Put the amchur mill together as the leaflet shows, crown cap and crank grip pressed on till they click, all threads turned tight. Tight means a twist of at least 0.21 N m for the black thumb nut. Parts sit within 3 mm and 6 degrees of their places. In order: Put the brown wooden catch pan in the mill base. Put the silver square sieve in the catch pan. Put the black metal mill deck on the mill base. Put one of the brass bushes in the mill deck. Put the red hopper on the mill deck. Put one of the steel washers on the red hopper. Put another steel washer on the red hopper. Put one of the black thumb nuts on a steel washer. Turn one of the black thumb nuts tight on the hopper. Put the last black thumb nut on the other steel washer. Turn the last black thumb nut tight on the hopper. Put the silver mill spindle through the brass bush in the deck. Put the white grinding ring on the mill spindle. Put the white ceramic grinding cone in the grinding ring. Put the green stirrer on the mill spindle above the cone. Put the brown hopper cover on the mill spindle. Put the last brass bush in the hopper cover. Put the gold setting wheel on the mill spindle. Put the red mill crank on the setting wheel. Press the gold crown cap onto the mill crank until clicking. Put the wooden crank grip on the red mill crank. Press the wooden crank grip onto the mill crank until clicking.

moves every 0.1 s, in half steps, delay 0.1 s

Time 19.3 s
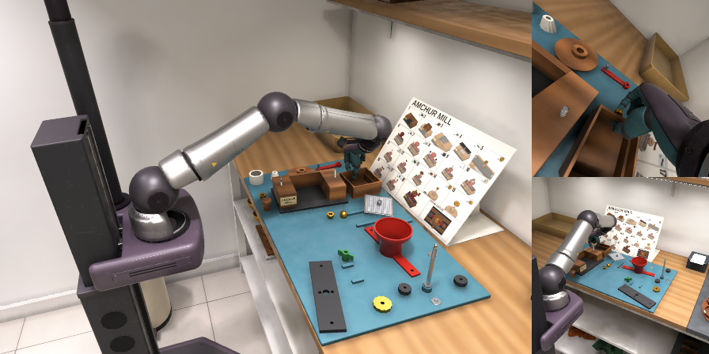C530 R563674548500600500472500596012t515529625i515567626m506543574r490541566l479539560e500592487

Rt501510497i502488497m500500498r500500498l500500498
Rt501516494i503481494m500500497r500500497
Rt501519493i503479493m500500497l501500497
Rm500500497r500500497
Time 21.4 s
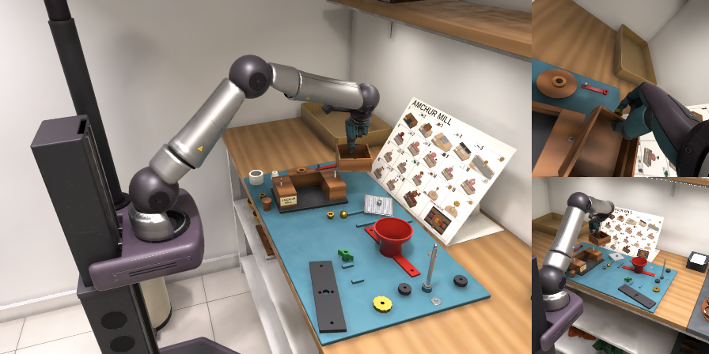C530 R560648545500600500513500599010t516530624i515564625m507545563r490543556l478542551e484566483

R460492456498592498500
R460498458498592498500
R462502460500592498500
R462502460500592500500e394478568
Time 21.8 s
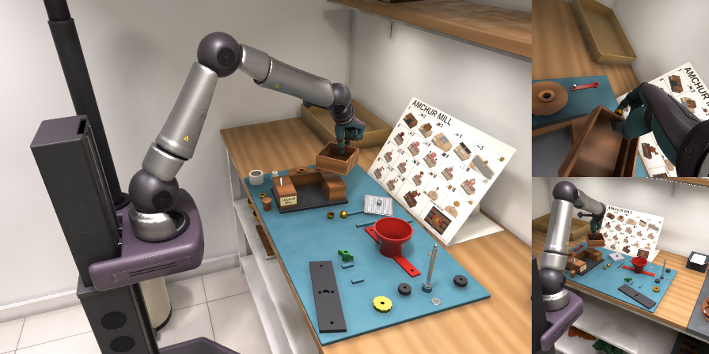C530 R553646538500600500560501580010t516530624i515564625m507545563r490543556l478542551e468553484

R464502462500592500500
R464502462498592500500
R464500464498592498500
R464500464498594498500
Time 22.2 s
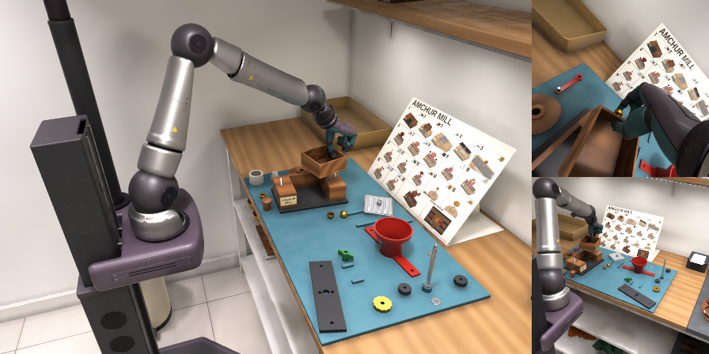C530 R548647532499600500591501542010t516530624i515564625m507545563r490543556l478542551e451551495

R464498464498594498500
R464498464498594498500e402594628
R464498464496594498500
R464500464496592498500
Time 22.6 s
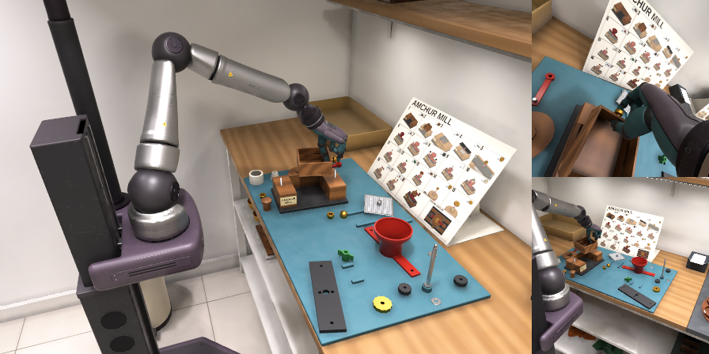C530 R542648527499600501600501492010t516530624i515564625m507545563r490543556l478542551e435560513

R462500464496592500500
R460502460498592500500
R458504458498594500500
R456508456498594500500
